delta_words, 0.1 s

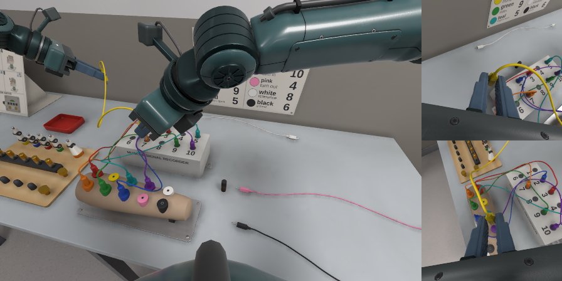R -117 213 272, -63 72 29, 42 0 91, 13. L -321 225 535, 63 65 42, 57 -1 -82, 13. Base. Head 0 42. Camera 484, 0 67 74, 100 0 0

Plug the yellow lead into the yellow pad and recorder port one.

R right 1 tipaway 0 close 13 L right 2 tipaway 0 close 13 B496506518
